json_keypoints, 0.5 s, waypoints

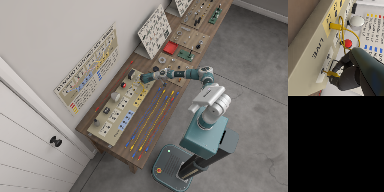R 602 -373 37, 76 -32 -56, 36 93 -5, 2, tips 16 34 125, 16 57 125, 7 44 65, -10 42 57, -22 41 52. Base. Camera 161 444 1482, 21 -41 -89, -87 -49 2
{"arm": {"points": [510.9, -333.9, 104.1, 598.5, -382.9, 37.4, 606.3, -362.7, 36.4], "thumb": [16.1, 34.0, 124.7], "index": [16.1, 56.8, 125.3], "middle": [6.6, 44.4, 64.7], "ring": [-9.8, 42.0, 57.3], "little": [-22.0, 40.9, 52.2]}, "base": [0.0, 0.0, 0.000]}

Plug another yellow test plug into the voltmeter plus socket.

{"arm": {"points": [510.8, -334.0, 100.9, 598.7, -382.3, 34.2, 605.9, -363.7, 33.2], "thumb": [15.2, 41.0, 122.7], "index": [17.0, 50.2, 124.1], "middle": [6.5, 44.9, 64.2], "ring": [-9.8, 42.0, 58.3], "little": [-21.7, 40.9, 52.3]}, "base": [-0.1, 0.0, 0.000]}
